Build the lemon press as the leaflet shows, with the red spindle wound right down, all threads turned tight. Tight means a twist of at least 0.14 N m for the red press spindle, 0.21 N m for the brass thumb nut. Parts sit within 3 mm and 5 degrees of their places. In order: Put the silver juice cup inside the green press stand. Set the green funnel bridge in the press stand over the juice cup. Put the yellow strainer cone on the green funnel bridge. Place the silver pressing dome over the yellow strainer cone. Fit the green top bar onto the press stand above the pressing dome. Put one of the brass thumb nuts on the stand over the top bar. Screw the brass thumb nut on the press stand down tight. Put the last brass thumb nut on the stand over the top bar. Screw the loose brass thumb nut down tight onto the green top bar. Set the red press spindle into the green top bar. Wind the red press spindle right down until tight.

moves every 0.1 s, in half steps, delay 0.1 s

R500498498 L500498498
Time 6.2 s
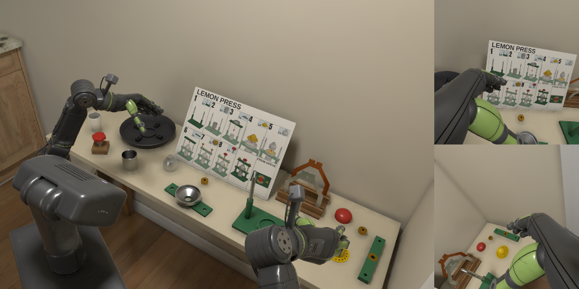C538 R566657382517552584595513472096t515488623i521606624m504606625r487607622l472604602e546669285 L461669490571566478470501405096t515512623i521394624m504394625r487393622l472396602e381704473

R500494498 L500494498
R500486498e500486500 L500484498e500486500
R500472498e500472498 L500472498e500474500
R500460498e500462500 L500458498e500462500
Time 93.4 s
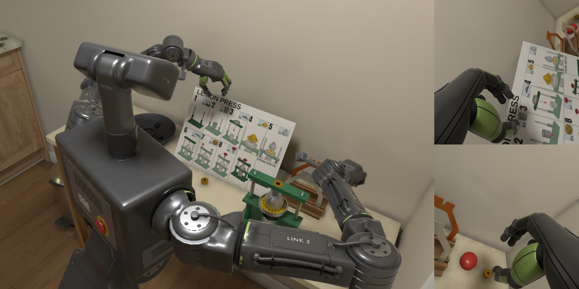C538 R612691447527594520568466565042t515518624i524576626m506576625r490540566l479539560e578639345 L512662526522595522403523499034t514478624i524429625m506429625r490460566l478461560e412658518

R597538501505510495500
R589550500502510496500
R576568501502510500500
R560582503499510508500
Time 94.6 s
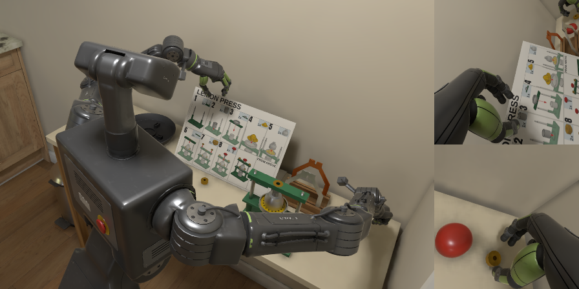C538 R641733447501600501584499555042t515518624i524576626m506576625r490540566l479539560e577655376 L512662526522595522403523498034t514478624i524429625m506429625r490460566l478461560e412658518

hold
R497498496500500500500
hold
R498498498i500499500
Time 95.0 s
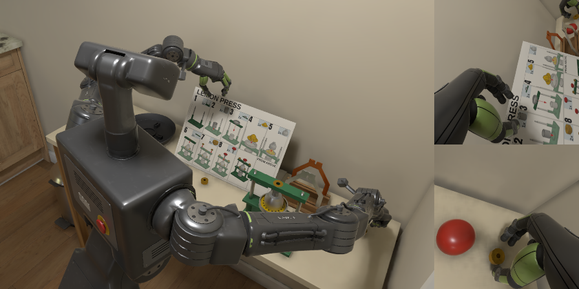C538 R641735447500600499584501554042t515518624i524576626m506576625r490540566l479539560e576658379 L512662526522595522403523499034t514478624i524429625m506429625r490460566l478461560e412658518

R498508500t500507499i499496499m500497499r500500499l500500499
R496520500t500503500i500497500m500497500r500500499l500501500
R496524498t500509499i499495500m500496500l500500499
R498520496t500499500i500501500m500501501l500500501
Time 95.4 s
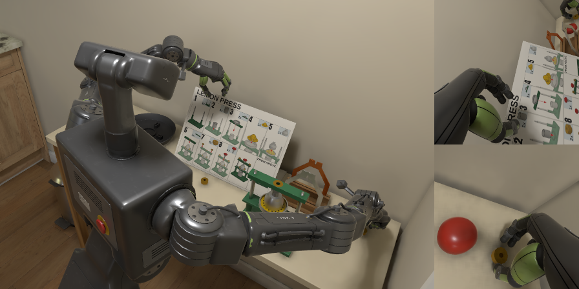C538 R641738447500600499584501554036t515522624i524572625m506573625r490540566l479539559e575659380 L512662526522595522403523498034t514478624i524429625m506429625r490460566l478461560e412658518

R498510498i500501500m500500501r500500501
hold
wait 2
Rt500504501i500495500m500494500
hold
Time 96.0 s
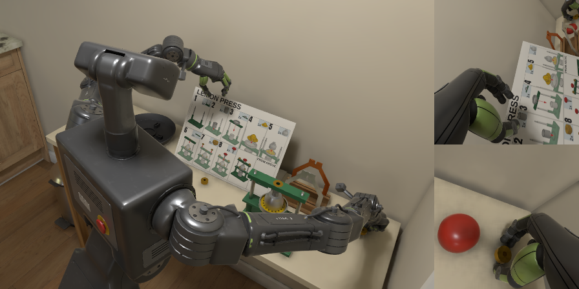C538 R641741447500600499584501554036t515521624i524573625m506573626r490540566l478539560e574662382 L512662526522595522403523499034t514478624i524429625m506429625r490460566l478461560e412658518

Rt500504500i500495500m500494499
Rt500506500i500495500m500494500
Rt500506500i500495500m500494500
Rt500500499i500494500m500499500
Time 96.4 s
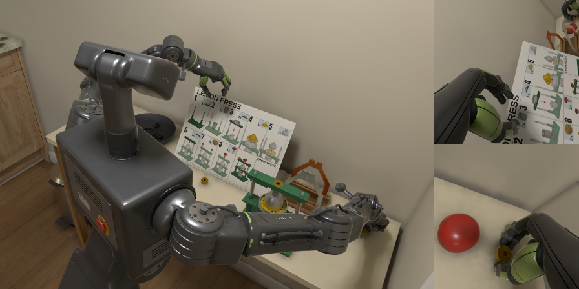C538 R641741447500600499584501554025t515526625i524567626m506566625r490540566l478539560e574662382 L512662526522595522403523499034t514478624i524429625m506429625r490460566l478461560e412658518

Rt500504499i500498500m500498499r500500499
Rt501512497i499496499m500495498r500500498l500500498
Rt501519496i499495498m500492497r500500497l501500497
Rt501514497m500494498r500500497
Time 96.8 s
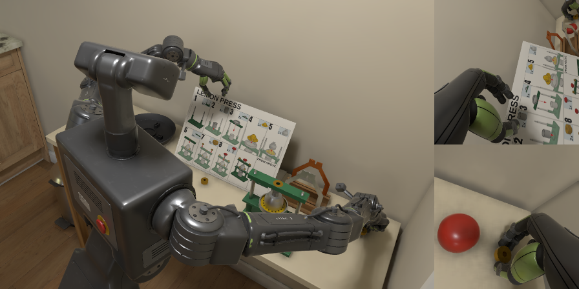C538 R641741447500600499584501554023t515526625i524564626m506564626r490540566l478539560e575662382 L512662526522595522403523499034t514478624i524429625m506429625r490460566l478461560e412658518

Rr500500497l501501497
Rm499493497r500500497
Rr500500497l500500498
Rr500500497l500500498
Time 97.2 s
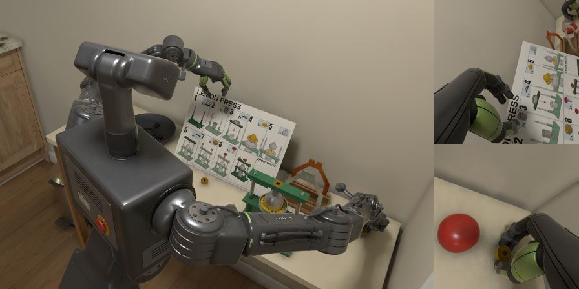C538 R641741447500600499584501554021t516528625i524565626m506564626r490540562l479540556e575662382 L512662526522595522403523499034t514478624i524429625m506429625r490460566l478461560e412658518

hold
R497484496r500501497l500501498e504484500
R493462493
R488436486t500513496i499494498l500501498
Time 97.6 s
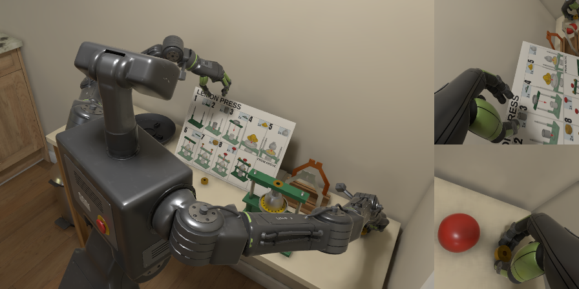C538 R641740447499600499584501554021t516528625i524565626m506564625r490540559l479540553e575660381 L512662526522595522403523499034t514478624i524429625m506429625r490460566l478461560e412658518

R473424477r499501499
R462418465t500514496
R456418461t500516496i499493498m500492497r500501499l500501499
R456424461500498498500t501518495i499492498r500501499
